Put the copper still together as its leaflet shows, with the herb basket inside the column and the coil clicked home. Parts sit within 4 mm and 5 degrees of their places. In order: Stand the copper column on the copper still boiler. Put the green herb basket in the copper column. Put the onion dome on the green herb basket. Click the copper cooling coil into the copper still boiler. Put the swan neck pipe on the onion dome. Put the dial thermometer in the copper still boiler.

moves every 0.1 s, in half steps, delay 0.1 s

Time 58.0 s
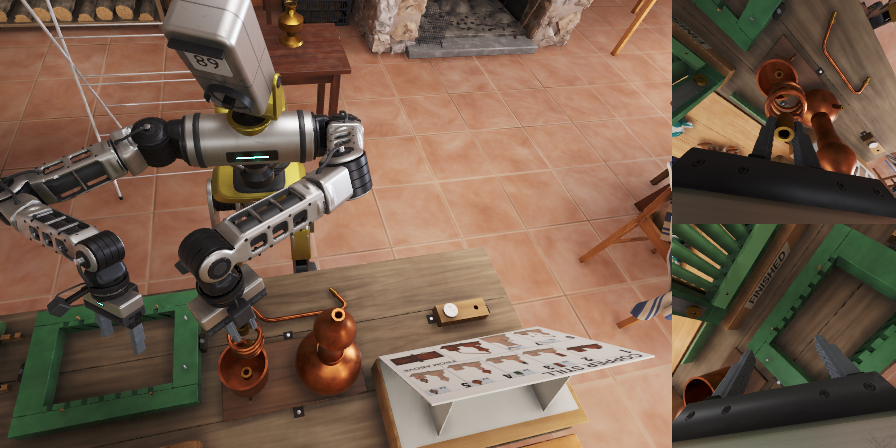C555 R406704318500589455412522543083e345669379 L470673313514598486573500568023e513629372

L487554478
L496566491
L500568496
L503564499
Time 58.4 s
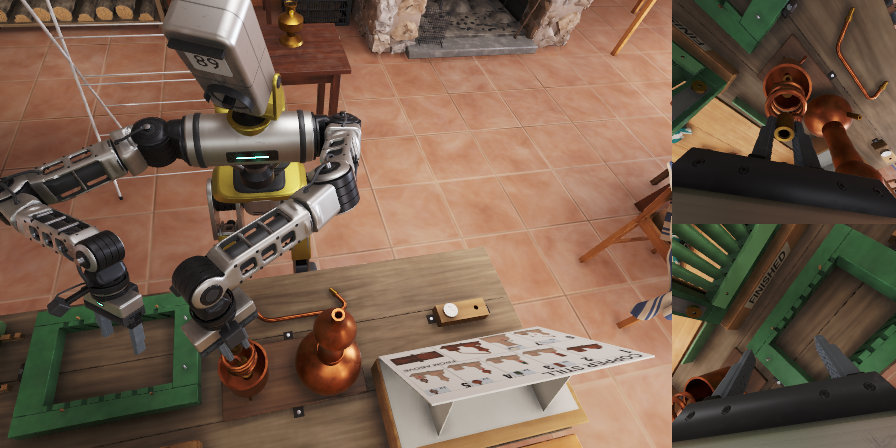C555 R406704318500589455412522543083e345669379 L467686309514598485573500568023e508636370

L502554501
L500540500
L500522500
hold
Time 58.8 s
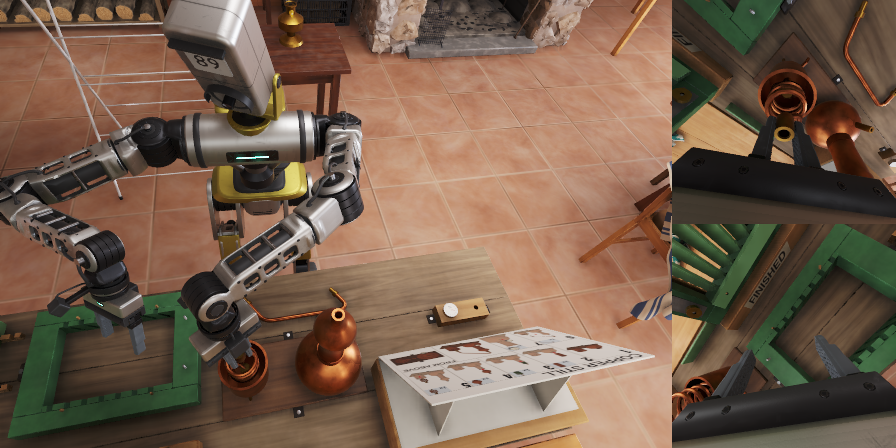C555 R406704318500589455412522543083e345669379 L467697309514598485573500568023e511640368

L502500501
hold
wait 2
L500500500
L499504502
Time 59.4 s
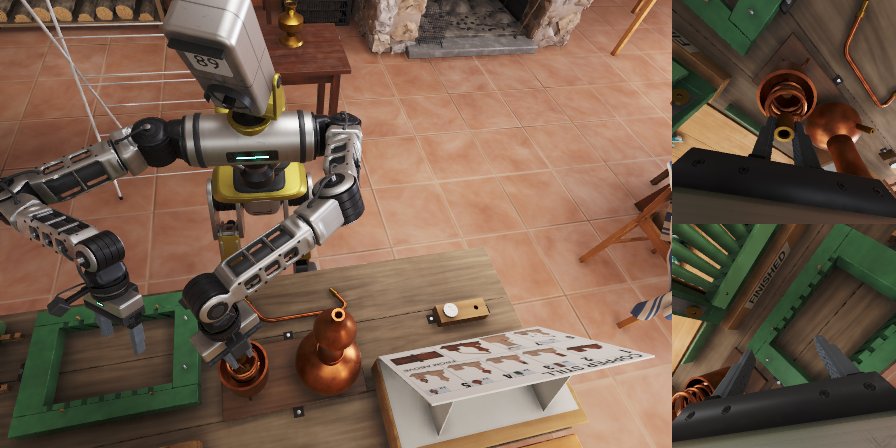C555 R406704318500589455412522543083e345669379 L467697309514598485573500568023e511641367

L499508502
L500510500
L500510500
L500510500
